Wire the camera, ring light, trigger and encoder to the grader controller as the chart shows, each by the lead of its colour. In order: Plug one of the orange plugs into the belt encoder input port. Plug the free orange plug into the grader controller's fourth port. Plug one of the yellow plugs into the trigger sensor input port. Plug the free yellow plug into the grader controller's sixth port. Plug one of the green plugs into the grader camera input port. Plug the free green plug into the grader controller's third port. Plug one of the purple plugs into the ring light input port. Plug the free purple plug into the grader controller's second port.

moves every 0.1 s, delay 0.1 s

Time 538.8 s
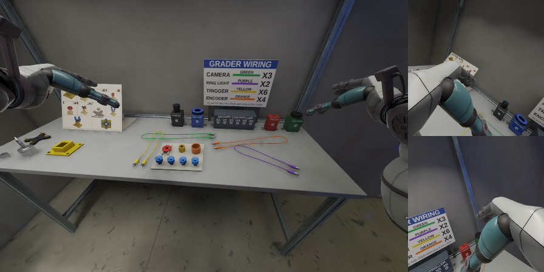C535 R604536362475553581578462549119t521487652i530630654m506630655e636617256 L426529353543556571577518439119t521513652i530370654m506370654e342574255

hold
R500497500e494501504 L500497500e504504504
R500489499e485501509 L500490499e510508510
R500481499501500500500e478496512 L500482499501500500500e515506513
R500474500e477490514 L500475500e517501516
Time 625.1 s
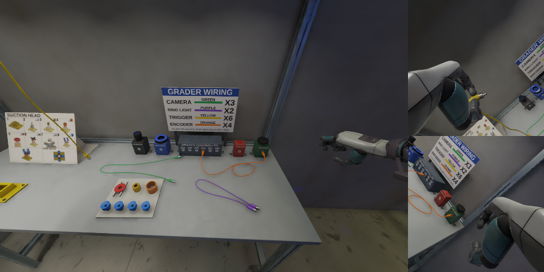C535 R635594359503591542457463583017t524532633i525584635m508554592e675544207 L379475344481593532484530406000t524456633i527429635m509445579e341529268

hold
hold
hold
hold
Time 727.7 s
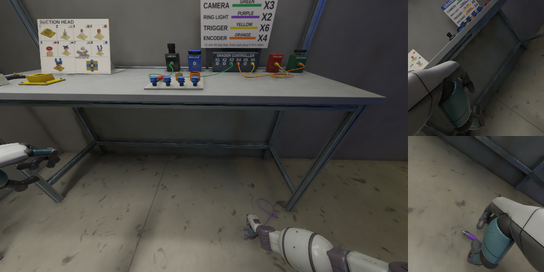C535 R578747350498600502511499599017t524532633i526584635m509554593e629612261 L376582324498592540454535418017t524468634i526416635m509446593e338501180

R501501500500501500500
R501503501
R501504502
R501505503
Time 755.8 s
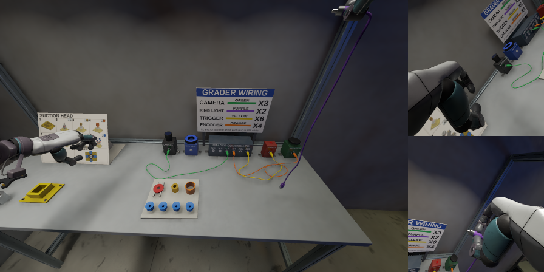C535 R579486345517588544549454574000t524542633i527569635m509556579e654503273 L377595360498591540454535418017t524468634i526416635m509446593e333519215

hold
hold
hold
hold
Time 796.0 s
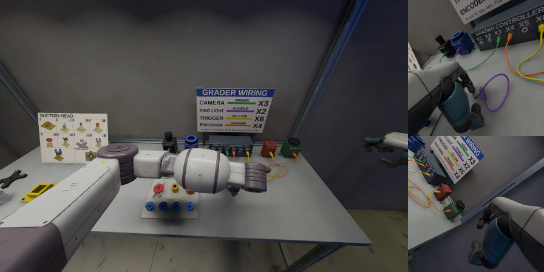C535 R682595358513590542455467583017t524532633i525584635m509555593e675551204 L529644353501600503561502421017t524467633i526416635m509446593e433581333

hold
hold
hold
hold
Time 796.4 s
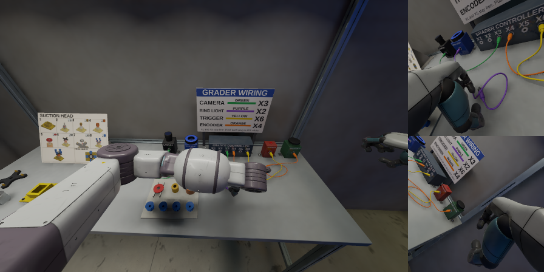C535 R682595358513590542455467583017t524532633i525584635m509555593e675551204 L529644353501600503561502421017t524467633i526416635m509446593e433581333

hold
hold
hold
hold
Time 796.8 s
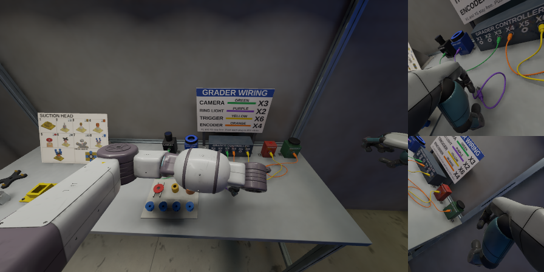C535 R682595358513590542455467583017t524532633i525584635m509555593e675551204 L529644353501600503561502421017t524467633i526416635m509446593e433581333

hold
hold
hold
hold
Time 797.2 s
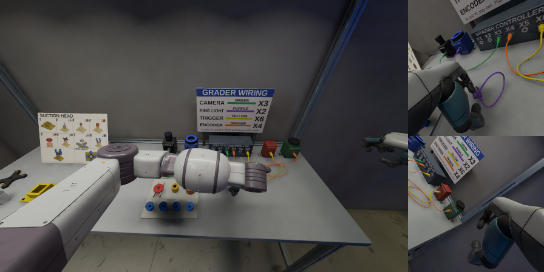C535 R682595358513590542455467583017t524532633i525584635m509555593e675551204 L529644353501600503561502421017t524467633i526416635m509446593e433581333

hold
hold
hold
hold
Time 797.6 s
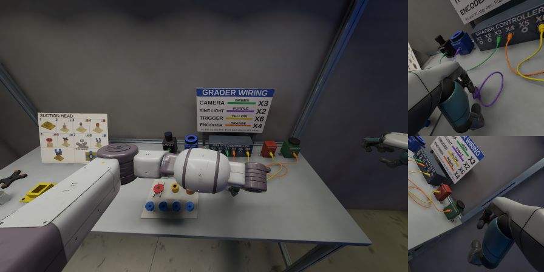C535 R682595358513590542455467583017t524532633i525584635m509555593e675551204 L529644353501600503561502421017t524467633i526416635m509446593e433581333

hold
hold
hold
hold
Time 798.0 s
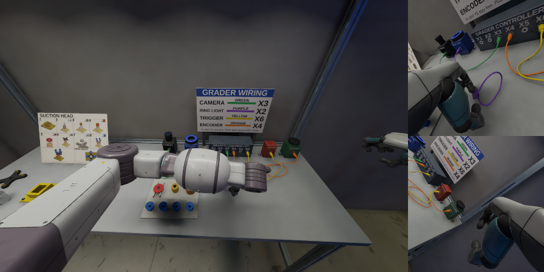C535 R682595358513590542455467583017t524532633i525584635m509555593e675551204 L529644353501600503561502421017t524467633i526416635m509446593e433581333

hold
hold
hold
L500500501
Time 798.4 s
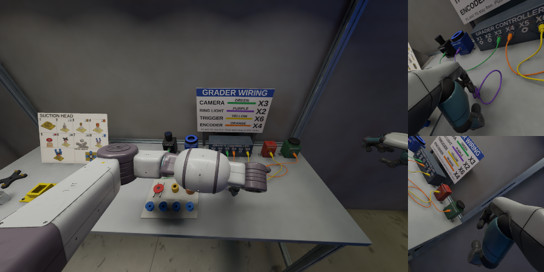C535 R682595358513590542455467583017t524532633i525584635m509555593e675551204 L529644353501600503561502421017t524467633i526416635m509446593e433581333

L502500503t500496500i500504500e503494502
L503501505t500495500i500505500e504490504
L502500504i501505500e503492503
L500501502i501505500
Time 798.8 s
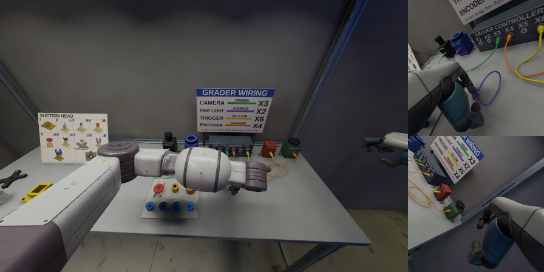C535 R682595359513590542455467583017t524532633i525584635m509555593e675551204 L529644354501600503561502421012t524464633i526419635m509446593e434579333

Li501505500
Lt500499500i500505500
Lt500498500i500505500
Lt500497500i500505500
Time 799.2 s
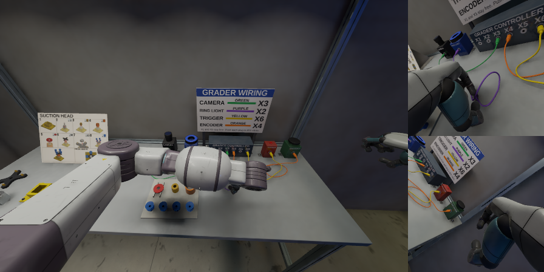C535 R682595358513590542455467583017t524532633i525584635m509555593e675551204 L529644354501600503561502421007t524462633i527425635m509446593e434578334

Lt500496500i501505500
Lt500496500i501505500
Lt500496500i501505500
Lt500496500i500505500
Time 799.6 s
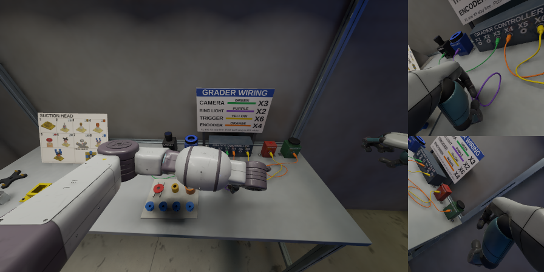C535 R682595358513590542455467583017t524532633i525584635m509555593e675551204 L529644354501600503561502421000t524458633i528431636m509446593e434578334

Lt500495500i500505499
Lt500495500i501504499
Lt500495500
Lt500499499i500501499
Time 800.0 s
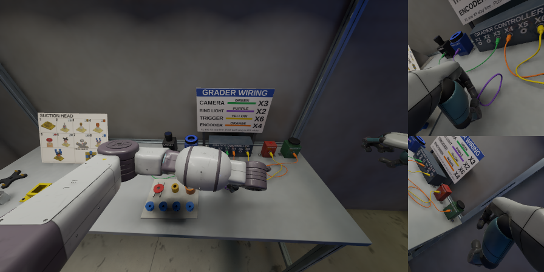C535 R682595358513590542455467583017t524532633i525584635m509555593e675551204 L529644354501600503561502421000t524454634i528435636m509446593e434578334

Lt500496498i500505497m500500499
Lt501494496i501507495m500501496
L502498502500502501500t501492496i502509495e502491503
L504497504500505501500i502508495m500500496e504482506
L506496507500508501500m500500496e504472508
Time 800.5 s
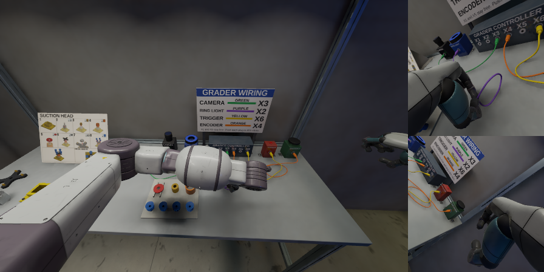C535 R682595358513590542455467583017t524532633i525584635m509555593e675551204 L530643355500600503560502420000t524453634i528436636m509446589e434577334

L507496509500511502500m500500496e504466509
L508494511500514502500m500500496e504464508
L509495511500517503500m500500496e501472505
L509497511500519503500m500500496e498481503
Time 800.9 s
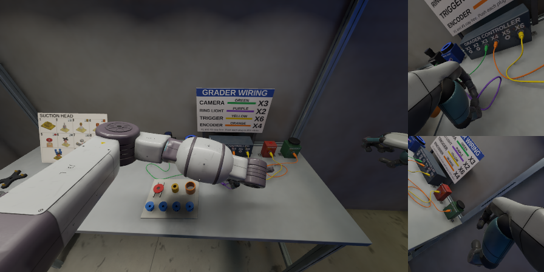C535 R682595358513590542455467583017t524532633i525584635m509555593e675551204 L533642359497600503544504410000t525453634i529436636m509446584e436564338

L509499511500519502500m500500497e495485502
L508501510500519502500m500499497e494490501
L509501510500520503500e491498499
L508504510499520503500m500498499
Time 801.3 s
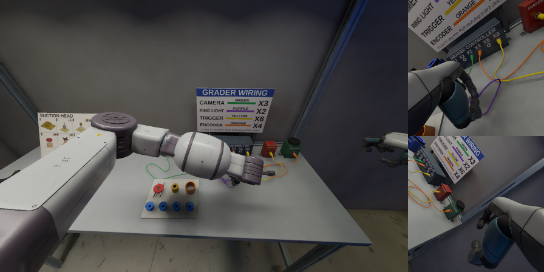C535 R682595358513590542455467583017t524532633i525584635m509555593e675551204 L537641364493600505517506402000t525453634i529436636m509445579e435557339

L508505510499519502500
L507506510499518502500
L508507509499518502500
L507507509499516502500e497494500
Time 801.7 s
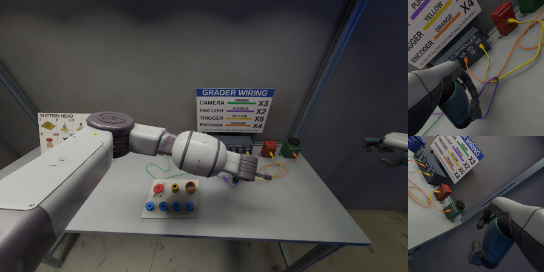C535 R682595358513590542455467583017t524532633i525584635m509555593e675551204 L540644368490599505489504401000t525453634i529436636m509444579e433556338

L506507508499514502500e499494501
L506507507499511501500e499497500
L505507506499508501500
L504503505500505500500
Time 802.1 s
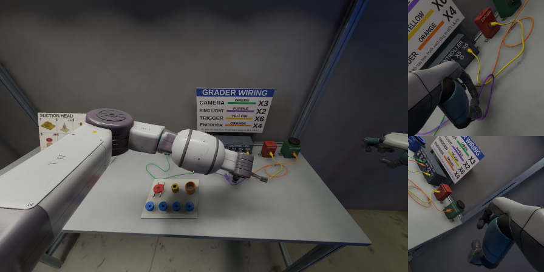C535 R682595358513590542455467583017t524532633i525584635m509555593e675551204 L543647371488599506470502405000t525453634i529436636m509444579e433554339

L502504502500503500500
L501502501500502500500
hold
hold
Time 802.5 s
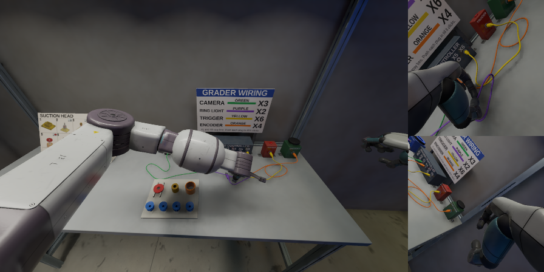C535 R682595359513590542455467583017t524532633i525584635m509555593e675551204 L544648372487599507466502406000t525453634i529436636m509444579e433554339

hold
hold
hold
hold
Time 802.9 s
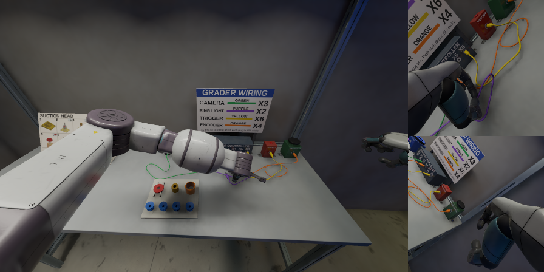C535 R682595359513590542455467583017t524532633i525584635m509555593e675551204 L544648372487599507466502406000t525453634i529436636m509444579e433554339

hold
hold
hold
hold
hold
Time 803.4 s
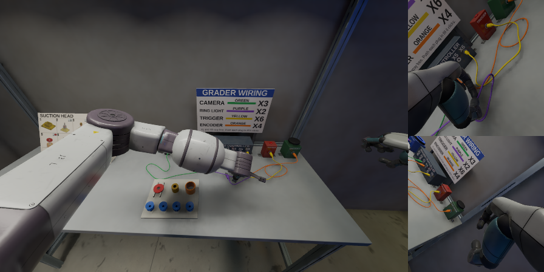C535 R682595359513590542455467583017t524532633i525584635m509555593e675551204 L544648372487599507466502406000t525453634i529436636m509444579e433554339

hold
hold
hold
hold
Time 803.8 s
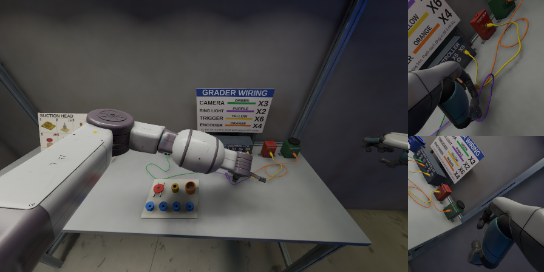C535 R682595359513590542455467583017t524532633i525584635m509555593e675551204 L544648372487599507466502406000t525453634i529436636m509444579e433554339

hold
hold
hold
hold
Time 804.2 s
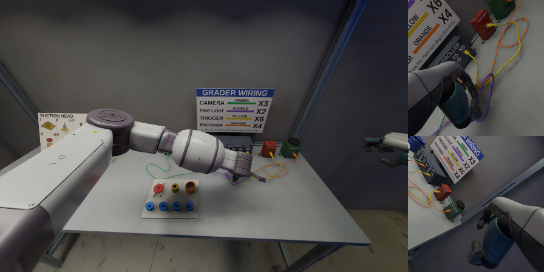C535 R682595359513590542455467583017t524532633i525584635m509555593e675551204 L544648372487599507466502406000t525453634i529436636m509444579e433554339

hold
L499495499
L497489498
L495481498500500499500
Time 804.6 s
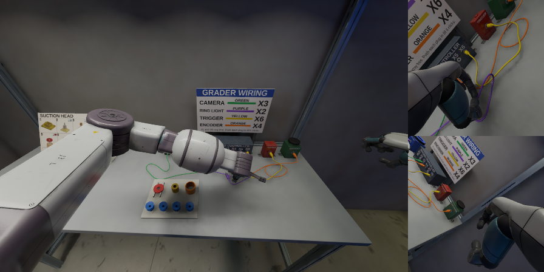C535 R682595359513590542455467583017t524532633i525584635m509555593e675551204 L543647372487599507466502406000t525453634i529436636m509444579e433554339

L493474496500499499500e489483500
L489465496501499499500e486477499
L487460495501499499500e482475498
L485458495501499499500e479475496
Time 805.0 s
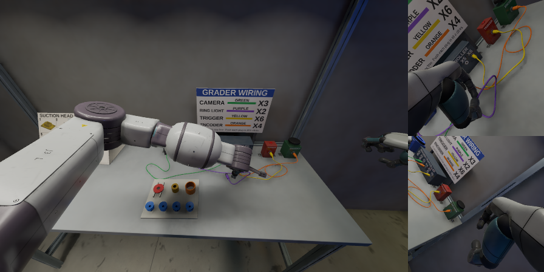C535 R682595358513590542455467583017t524532633i525584635m509555593e675551204 L540636371489599507467503406000t525453634i529436636m509444579e428547338

L483459495501499499500e478476495
L482458497501499498500e476475493
L479460497e474476492
L478459498501499499500e473477490
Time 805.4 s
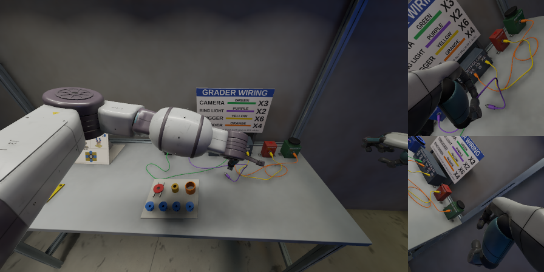C535 R682595358513590542455467583017t524532633i525584635m509555593e675551204 L534618369491599510468506405000t525453634i529436636m509444579e418537336

L476461498501498498500e472479488
L474462499501498498500e469479486
L470467500501499498500e466483484
L465476503501499498500e463490482
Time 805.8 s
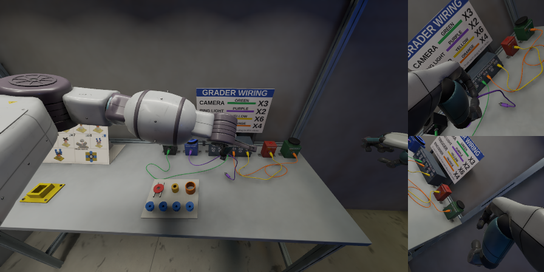C535 R682595359513590542455467583017t524532633i525584635m509555593e675551204 L524601368494599512470509405000t525453634i529436636m509444579e406528331

L460486506501498498500e459496479
L458499509501498498500e459504478
L458509511501499498500e459510477
L459520511501499498500e463517478
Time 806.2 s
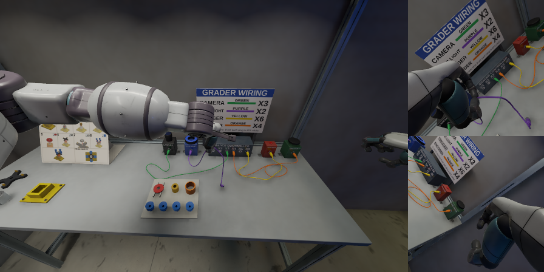C535 R682595359513590542455467583017t524532633i525584635m509555593e675551204 L508594370497599514473513405000t525453634i529436636m509444579e389526322

L461522511502498498500e466517478
L463525511502498497500e469518478
L465527511e472519479
L467530510501499498500e475520480
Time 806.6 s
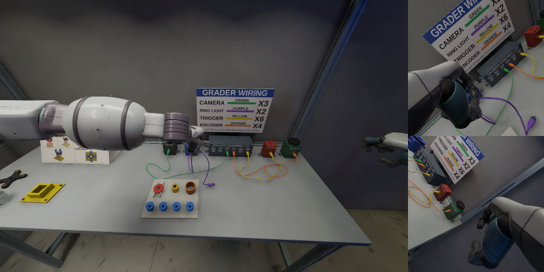C535 R682595359513590542455467583017t524532633i525584635m509555593e675551204 L491604375500599516475515404000t525453634i529436636m509444579e374533313

L469531510502499498500e478519481
L472536509502499498500e482521483
L474538509501498498500e485521485
L477538509501498497500e488521487
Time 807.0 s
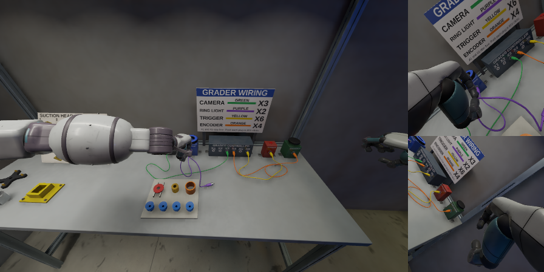C535 R682595358513590542455467583017t524532633i525584635m509555593e675551204 L478617379502598518477518404000t525453634i529436636m509444579e365541305

L479539508e490521489
L481536506501500499500e492519490
L483530506502499499500e493515491
L486525505e495512493
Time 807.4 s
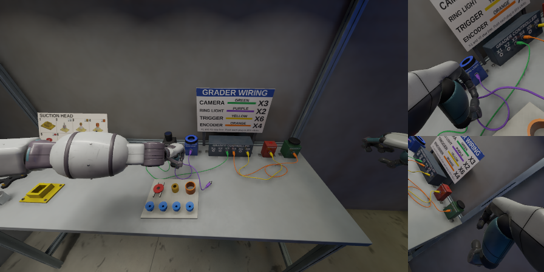C535 R682595358513590542455467583017t524532633i525584635m509555593e675551204 L468633382505598518479519404000t525453634i529436636m509444579e361549300

L489521504501500499500e497511495
L492514503e497507496
L495511501500500499500
hold
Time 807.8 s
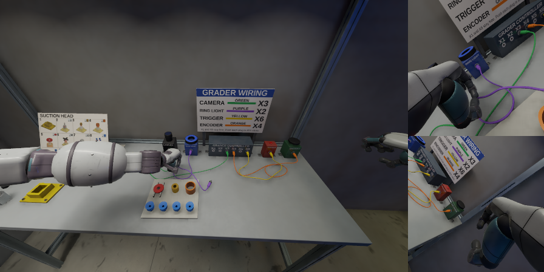C535 R682595358513590542455467583017t524532633i525584635m509555593e675551204 L463642384506598520479521404000t525453634i529436636m509444579e359554298

L499501501
hold
hold
hold
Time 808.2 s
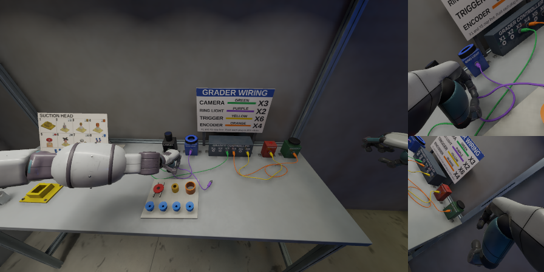C535 R682595358513590542455467583017t524532633i525584635m509555593e675551204 L463643384506598520480521404000t525453634i529436636m509444579e359554297

hold
hold
hold
hold
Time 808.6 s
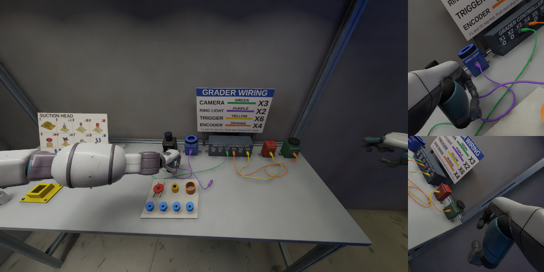C535 R682595358513590542455467583017t524532633i525584635m509555593e675551204 L463643384506598520480521404000t525453634i529436636m509444579e359554297

hold
hold
hold
hold
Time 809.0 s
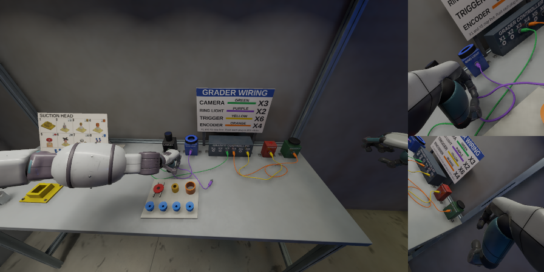C535 R682595358513590542455467583017t524532633i525584635m509555593e675551204 L463643384506598520480521404000t525453634i529436636m509444579e359554297

hold
hold
hold
hold
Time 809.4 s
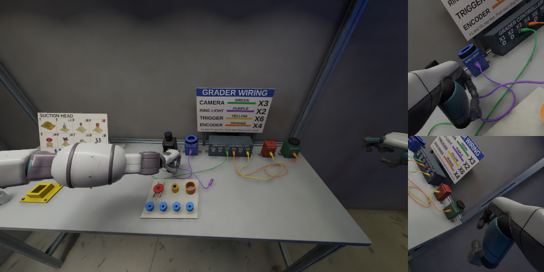C535 R682595358513590542455467583017t524532633i525584635m509555593e675551204 L463643384506598520480521404000t525453634i529436636m509444579e359554297

hold
hold
hold
hold
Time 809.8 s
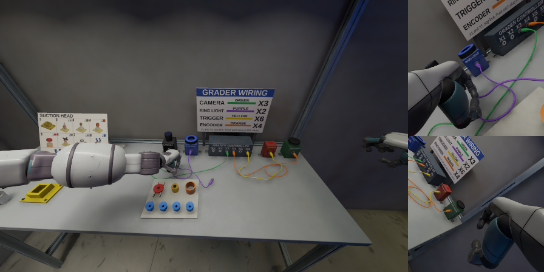C535 R682595358513590542455467583017t524532633i525584635m509555593e675551204 L463643384506598520480521404000t525453634i529436636m509444579e359554297

hold
hold
hold
hold
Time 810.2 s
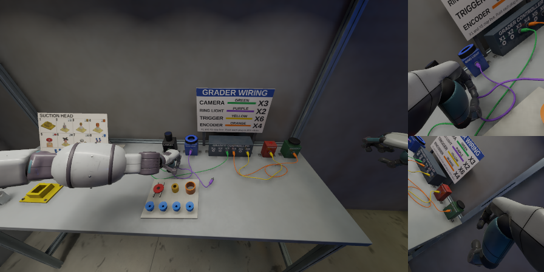C535 R682595358513590542455467583017t524532633i525584635m509555593e675551204 L463643384506598520480521404000t525453634i529436636m509444579e359554297

hold
hold
hold
hold
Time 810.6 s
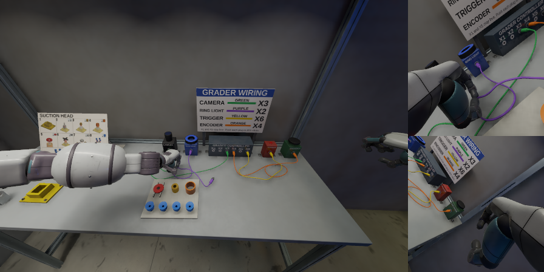C535 R682595358513590542455467583017t524532633i525584635m509555593e675551204 L463643384506598520480521404000t525453634i529436636m509444579e359554297

hold
hold
hold
hold
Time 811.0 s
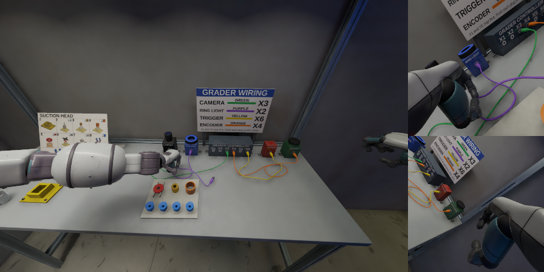C535 R682595358513590542455467583017t524532633i525584635m509555593e675551204 L463643384506598520480521404000t525453634i529436636m509444579e359554297

hold
hold
hold
hold
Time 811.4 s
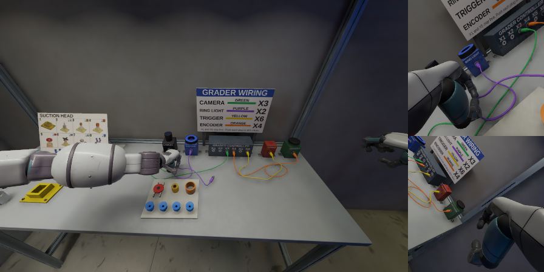C535 R682595358513590542455467583017t524532633i525584635m509555593e675551204 L463643384506598520480521404000t525453634i529436636m509444579e359554297

hold
hold
hold
hold
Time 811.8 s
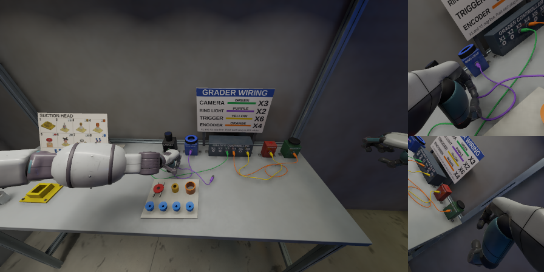C535 R682595358513590542455467583017t524532633i525584635m509555593e675551204 L463643384506598520480521404000t525453634i529436636m509444579e359554297

hold
hold
hold
hold
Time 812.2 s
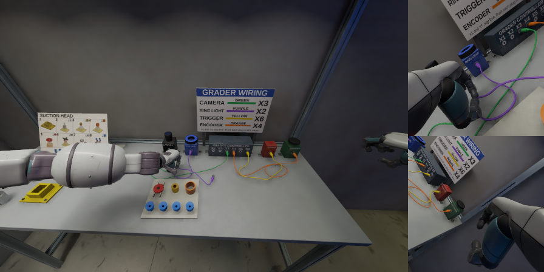C535 R682595358513590542455467583017t524532633i525584635m509555593e675551204 L463643384506598520480521404000t525453634i529436636m509444579e359554297

hold
hold
hold
hold
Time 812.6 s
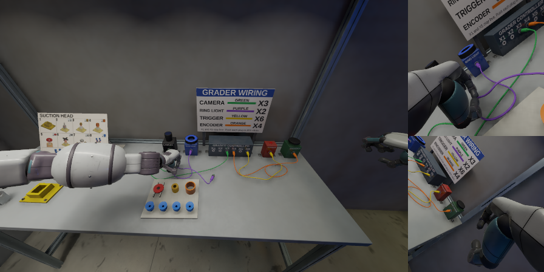C535 R682595358513590542455467583017t524532633i525584635m509555593e675551204 L463643384506598520480521404000t525453634i529436636m509444579e359554297

hold
hold
hold
hold
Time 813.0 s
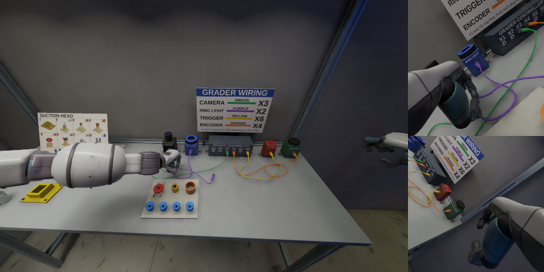C535 R682595358513590542455467583017t524532633i525584635m509555593e675551204 L463643384506598520480521404000t525453634i529436636m509444579e359554297

hold
hold
hold
hold
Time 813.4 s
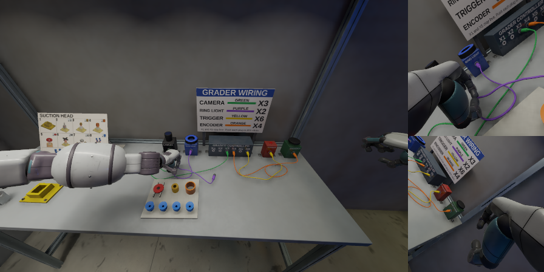C535 R682595358513590542455467583017t524532633i525584635m509555593e675551204 L463643384506598520480521404000t525453634i529436636m509444579e359554297

hold
hold
hold
hold
